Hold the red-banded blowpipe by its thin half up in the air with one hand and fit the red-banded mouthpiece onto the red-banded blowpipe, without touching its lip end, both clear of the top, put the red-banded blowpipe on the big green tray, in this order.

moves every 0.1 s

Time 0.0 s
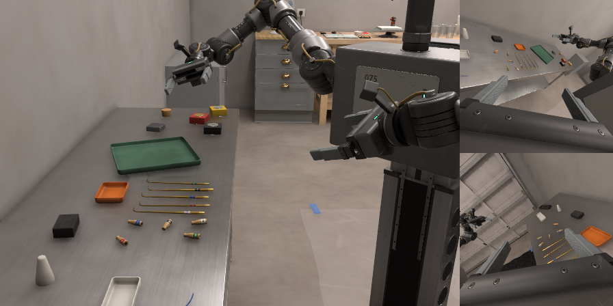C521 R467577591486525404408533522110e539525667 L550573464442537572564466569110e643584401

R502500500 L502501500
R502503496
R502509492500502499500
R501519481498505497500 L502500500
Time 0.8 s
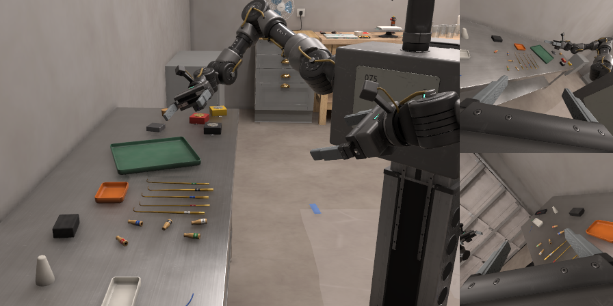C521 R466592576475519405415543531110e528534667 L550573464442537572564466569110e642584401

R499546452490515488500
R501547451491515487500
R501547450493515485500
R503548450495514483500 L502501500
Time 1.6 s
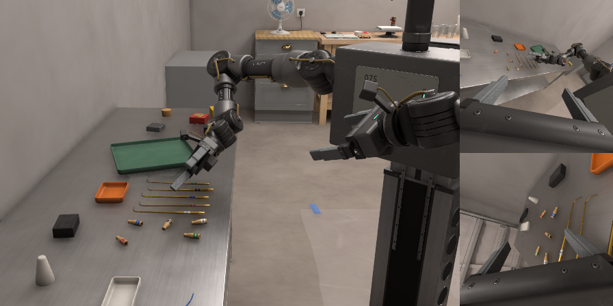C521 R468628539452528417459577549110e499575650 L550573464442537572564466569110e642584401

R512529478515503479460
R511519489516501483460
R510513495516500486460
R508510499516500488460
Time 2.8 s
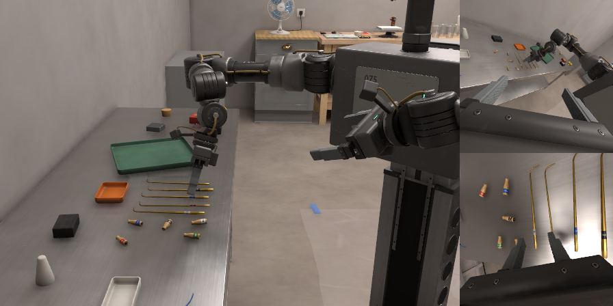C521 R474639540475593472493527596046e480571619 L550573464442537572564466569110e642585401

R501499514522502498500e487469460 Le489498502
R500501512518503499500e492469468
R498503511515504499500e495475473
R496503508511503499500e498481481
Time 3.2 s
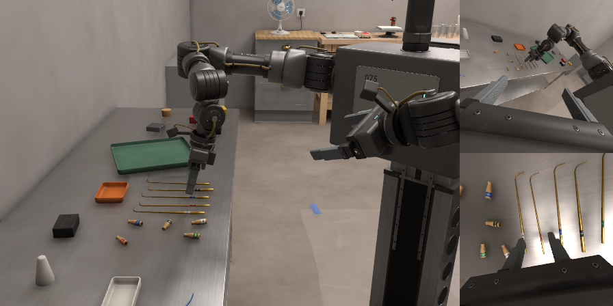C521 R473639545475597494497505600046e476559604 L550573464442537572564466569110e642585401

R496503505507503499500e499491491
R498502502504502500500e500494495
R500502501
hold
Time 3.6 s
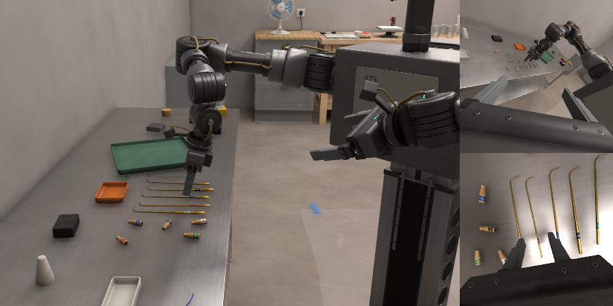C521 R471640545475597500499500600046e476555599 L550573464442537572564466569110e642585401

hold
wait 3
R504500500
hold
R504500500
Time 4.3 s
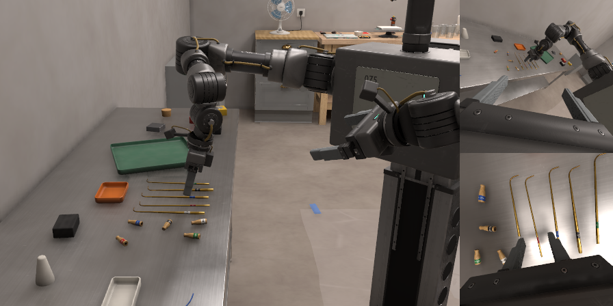C521 R472640545475597500499500600046e476555599 L550573464442537572564466569110e642585401

hold
hold
R501501500e501498503
R496501500e501497505
R489501499500500500474e501494506
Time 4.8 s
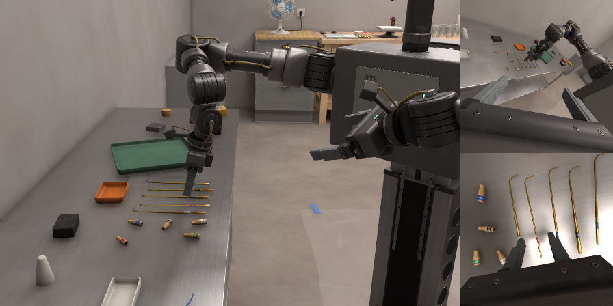C521 R471640545475597500499500600046e476554599 L550573464442537572564466569110e642585401

R480503499e502491504
R473507499e502493503
R473511499500501500500e500504503
R478514499e499510503
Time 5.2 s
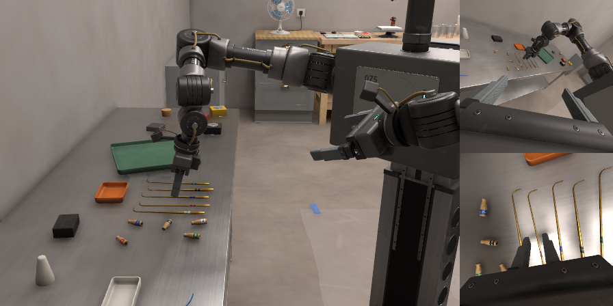C521 R462643545476597500499500600020e476551599 L550573464442537572564466569110e642585401

R487517500e498514500
R493517500
R498512500
R500508500
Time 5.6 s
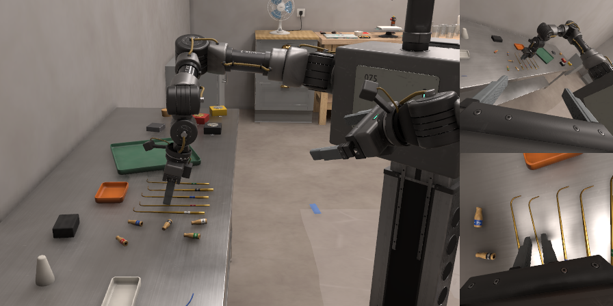C521 R457648545476597500500500600020e476555598 L550573464442537572564466569110e642585401

hold
R502501500500500500500
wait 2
R502501499
R502502499
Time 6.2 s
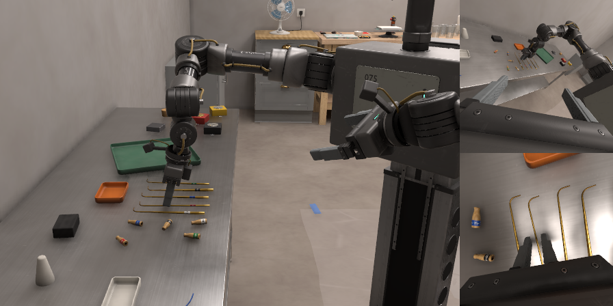C521 R457650545476597500500500600020e476555598 L550573464442537572564466569110e642585401

R502503499
R502503500
R502503500
R502503500
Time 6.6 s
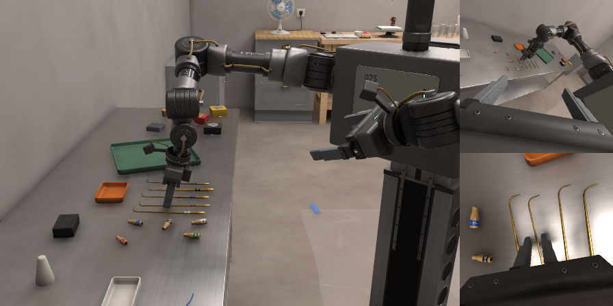C521 R457651545476597500500500600020e475556598 L550573464442537572564466569110e642585401

R502503500
R502503499
R502500500
hold
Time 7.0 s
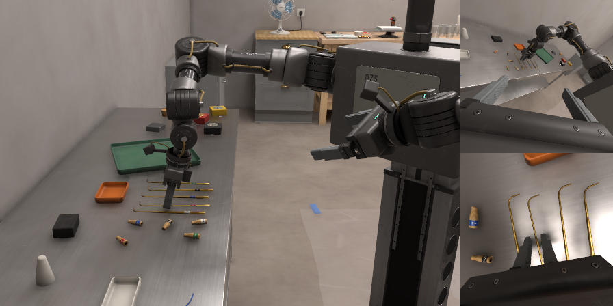C521 R457651545476597500500500600020e475556598 L550573464442537572564467569110e642585401

hold
hold
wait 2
R501500499500500500480
hold
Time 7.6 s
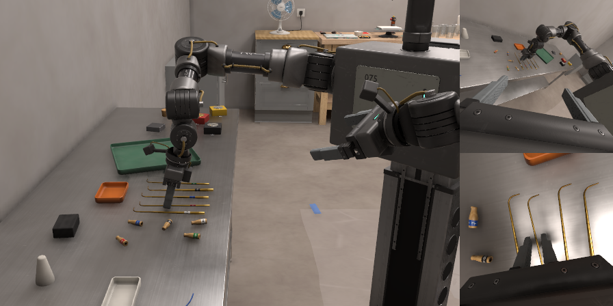C521 R457651545476597500500500600020e475556598 L550573464442537572564466569110e642585401

hold
hold
hold
hold
R502492500 L502501500500500500460
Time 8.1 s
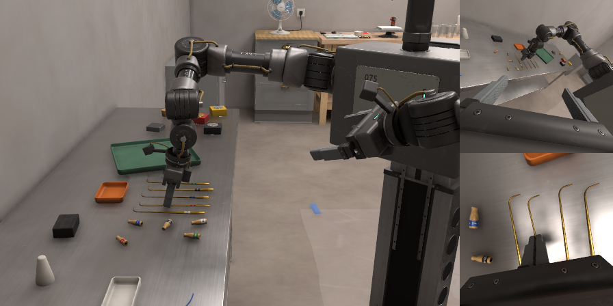C521 R457651545476597500500500600002e475556598 L550573464442537572564466569110e642585401

R503484500500499500500 L500501501500499499460
R504471497499494500500 L489505505502496496460
R506465494498487500500 L475509511505493492460
R508463487496478501500 L459513517508487486460
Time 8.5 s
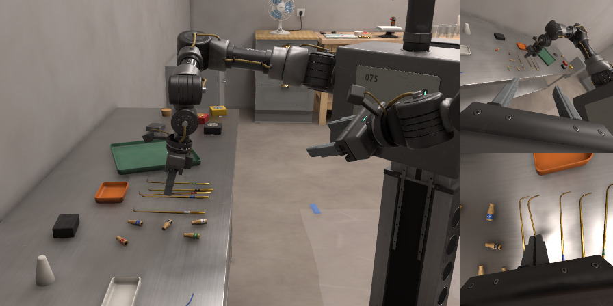C521 R458642544476597497492501600002e476552601 L545575465441538571559461571070e638585402

R510468480495472502500 L449515520510483482460
R512472474495469504500 L446515521512479480500
R513474471495469505500e503493509 L447515520513478480500
R514476469495468506500e503492506 L450514519514477480500
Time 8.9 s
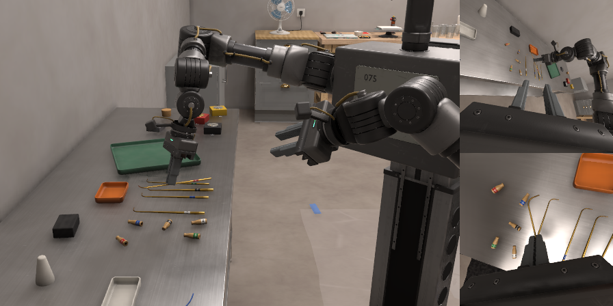C521 R462631535476595481455506589002e478548605 L525580473435544562529439574030e619584408

R513476467496468506500e502493503 L451514518515477481500
R512477467496468506500 L452515518515476482500
R510476466497468506500 L451515518515476483500
R509475465497468506500 L451516519515476484500
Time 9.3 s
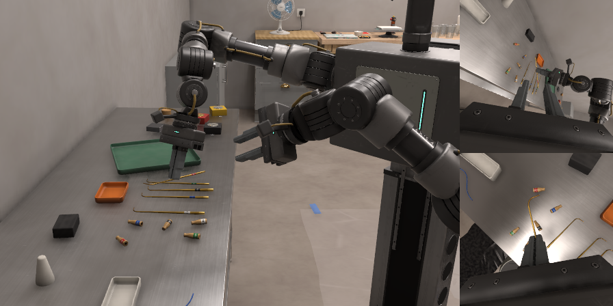C521 R466620521480592466418504557002e478544604 L503587481429550549486421560030e602583418

R508475465498469506500 L451517519516476485500
R508475465498470505500 L454518518515476487500
R507476467498473505500 L456519516514478488500
R507478472498478504500 L463518514512481491500
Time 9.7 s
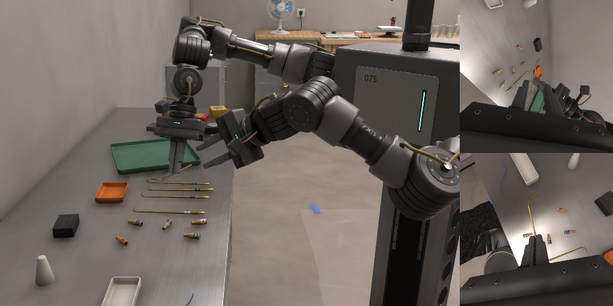C521 R468611508489590457403499522002e478541598 L485593487426555538457417536030e588583431

R506482478499484503500 L470516512509485494500
R505487485499489502500 L481513509506490496500
R504492491499494501500e500498498 L489508505503494498500
R503496496e500499501 L496504502
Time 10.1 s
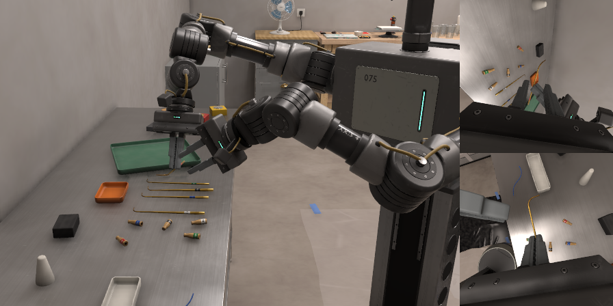C521 R469606503493589455400497509002e479538595 L477598490424556533449417524030e582584439

R503498498 L499502501501499500500
hold
hold
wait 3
L504500500
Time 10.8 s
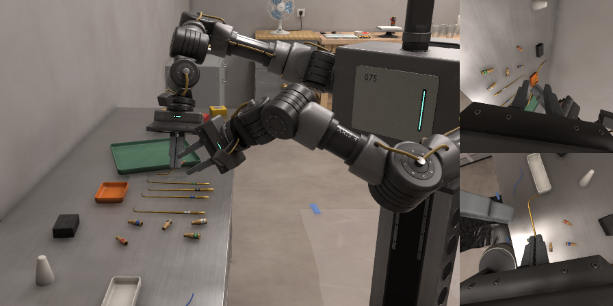C521 R470606503493589455400497509002e479537594 L476598490424556533449417523030e582584440

L505500500
hold
hold
hold
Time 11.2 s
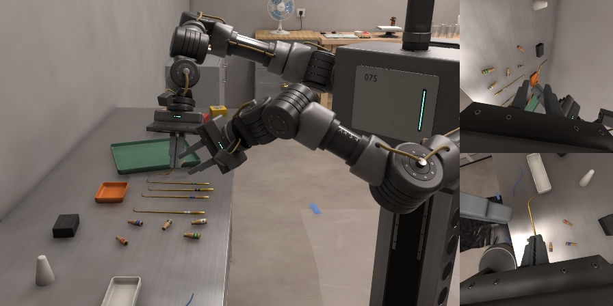C521 R470606503493589455400497509002e479537594 L477598490424556533449417523030e582585440

L499502502
L495505503500500500488
L488510506
L484513508
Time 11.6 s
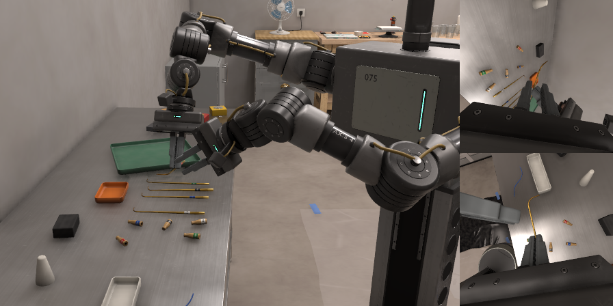C521 R470606502493589455400497509002e479537594 L474601492424556534449417523018e581585442

L483513509
L486511507
L491508505
L496505503
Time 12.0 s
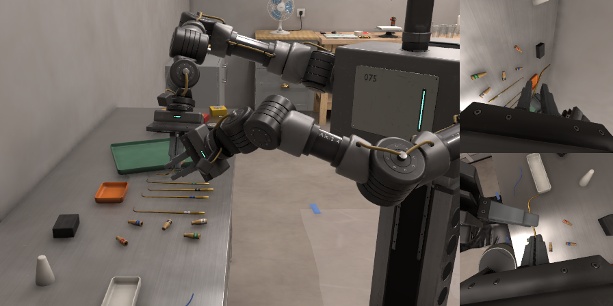C521 R469606503493589455400497509002e479537594 L468605494424556534449417523018e577585447

L499502501500500501500
hold
hold
L503500500500500500482
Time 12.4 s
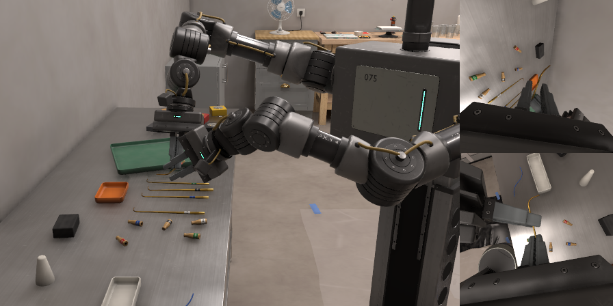C521 R470606502493589455400497509002e479537594 L467605494424556534449417523018e577585447

hold
hold
hold
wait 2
R502500500500500501516
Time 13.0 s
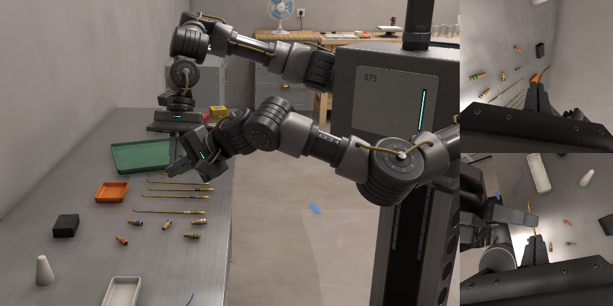C521 R470606503493589455400497509002e479537594 L467605494424556533449417523002e577585447

hold
hold
hold
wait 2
R502494503 L502500501
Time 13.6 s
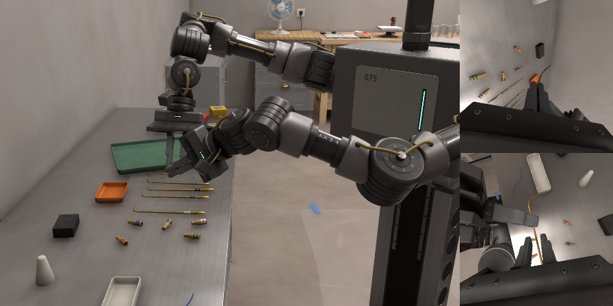C521 R470606503493589455400496509018e479537594 L467605494424556533449417523002e577585447

R502487507500499500500
R499478512502496501500
R494477514505491503528
R480498507510485506500
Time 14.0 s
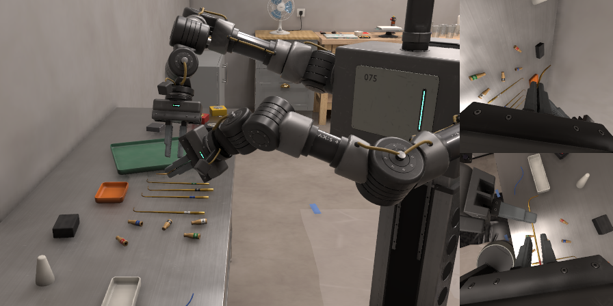C521 R468599507494590457400495504018e480534597 L467605495424556533449417523002e577585448

R467526495513479507500
R460547486514476507500
R458552483513475507500
R462553484513476507500e500517439
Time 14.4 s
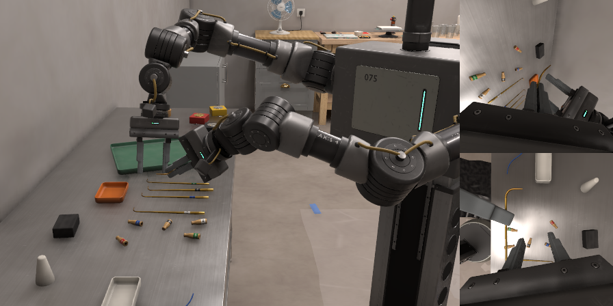C521 R454612503496596471405488473046e479536581 L467605494424556533449417523002e577585448

R466551485512476506500
R472547485511477506500
R477543486509479505500e507535444 L503500499
R483537490508483504500e508533454
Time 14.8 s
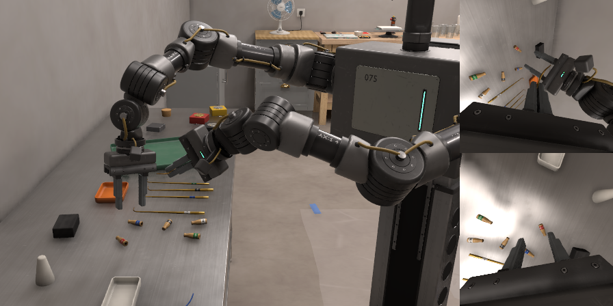C521 R442630497497599484418488443046e482544557 L467605495424556533449417523002e577585448

R489531494506487503500e507531465
R495521497504492503500
R500513499502495502500
R502506500
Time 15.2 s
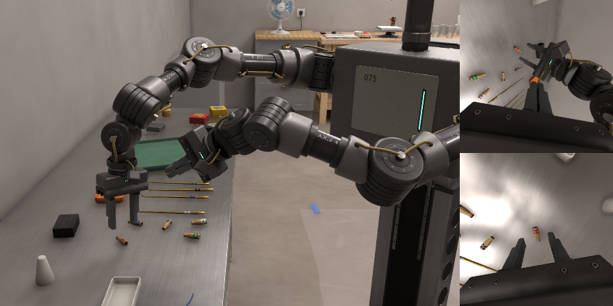C521 R438640495496599490427490432046e484551547 L467605494424556533449417523002e577585448

R502503500
R502501500500500500500
hold
hold
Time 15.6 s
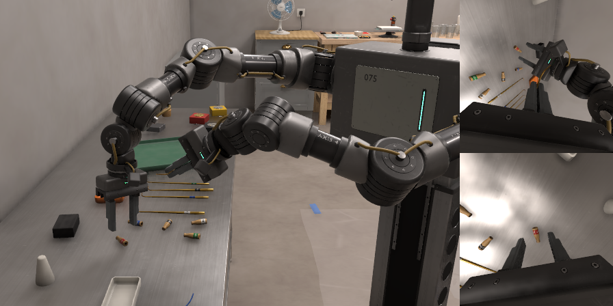C521 R438640495496599490428490432046e484552547 L467605495424556533449417523002e577585448

R503500501
hold
R502503501500500500480
R502508501500501500500
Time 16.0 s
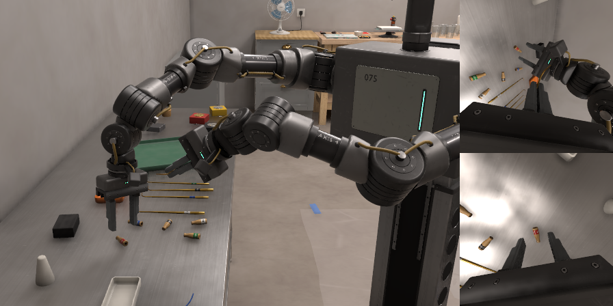C521 R438640495496599490428490432046e484552547 L467605494424556533449417523002e577585448

R502514501
R502519500
R502521499
R503519499
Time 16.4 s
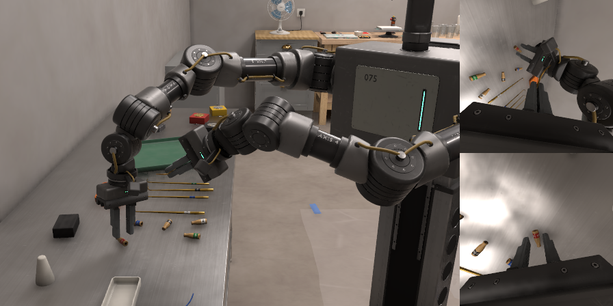C521 R438647495496599490427490432026e484557546 L467605495424556533449417523002e577585448

R502514500
R502508500
hold
R503502501
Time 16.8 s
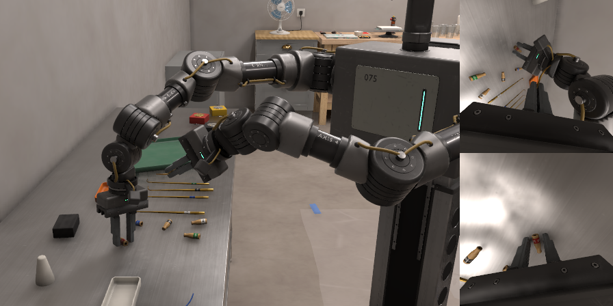C521 R438651494496599490427490432026e484560544 L467605495424556533449417523002e577585448

hold
hold
hold
R502499501500500500474
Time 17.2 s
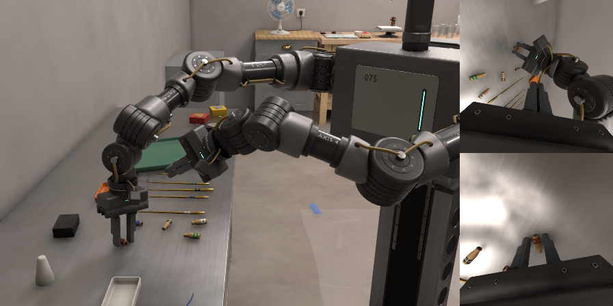C521 R438651495496599490427490432026e484560545 L467605495424556534449417523002e577585448

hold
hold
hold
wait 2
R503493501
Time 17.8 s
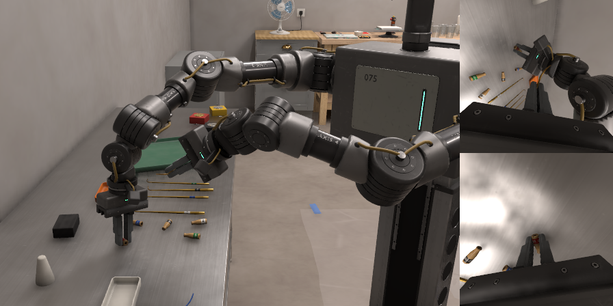C521 R438651495496599490427490432013e484560545 L467605494424556533449417523002e577585448

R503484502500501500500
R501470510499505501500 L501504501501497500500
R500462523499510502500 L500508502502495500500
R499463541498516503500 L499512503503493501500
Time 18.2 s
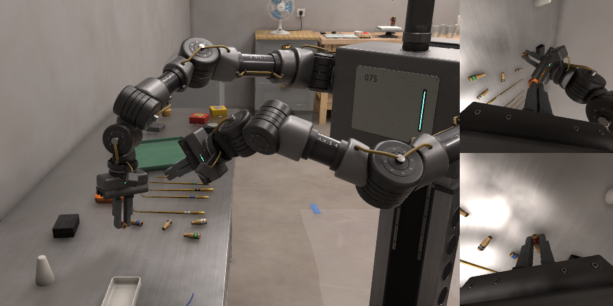C521 R437639499493599489422488439014e482552551 L466607495423555531448417520002e577586448

R502470556497519503500 L498513502503492501500
R508480564496520503500 L498513501503492501500
R514484565496519503500 L499512501503493501500
R522489563495518503500 L500510501503494501500
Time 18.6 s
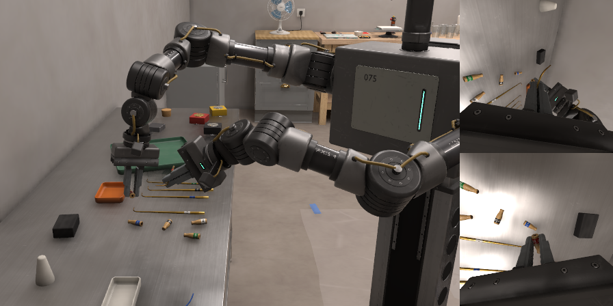C521 R439631523485598487410481462013e477544581 L465612495419553526448415511002e578592450

R530490560495518504500 L500509500503494501500
R540492553495517504500 L500508501503495501500
R546491543494516504500e512504561 L500508501502496500500
R541488521495513503500 L500505500501497500500
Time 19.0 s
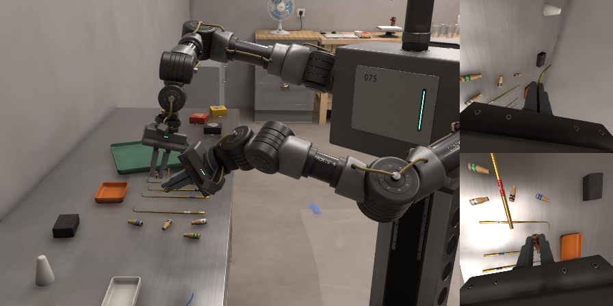C521 R453628543476595483405473484013e479545610 L464615496418552522448415505002e579596451

R532484498497510502500 L501503499
R519484484499506501500 L502501499
R511488482
R505493488
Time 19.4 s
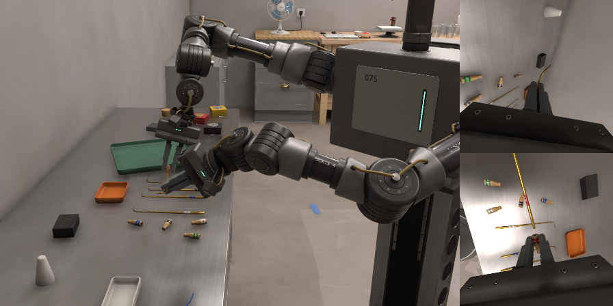C521 R460623539473595483404472492013e480541609 L464615495417552521448415505002e578596452

R503496493
R502498497
hold
hold
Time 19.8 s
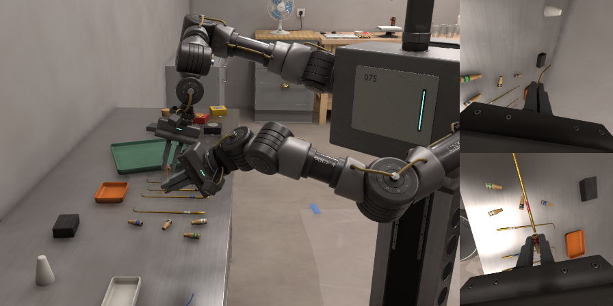C521 R460621537473595483404472492013e480540607 L464615496417552521447415505002e578596452

hold
hold
hold
L502500499
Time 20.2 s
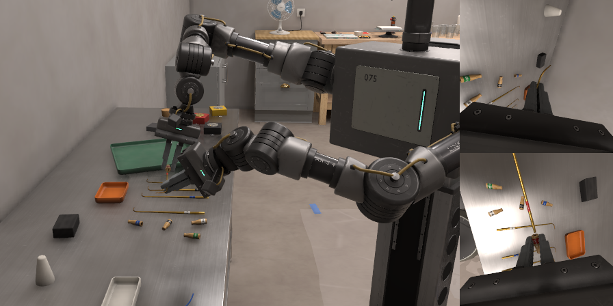C521 R460621537473595483404472492013e480540607 L464615496417552521448415505002e578596452

hold
hold
hold
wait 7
R501501499
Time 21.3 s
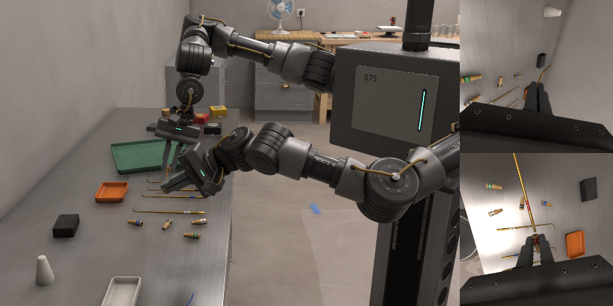C521 R460621537473595483404472492013e480540607 L464615495417552521448415505002e578596452

hold
R500501498
R501500498
R502499498
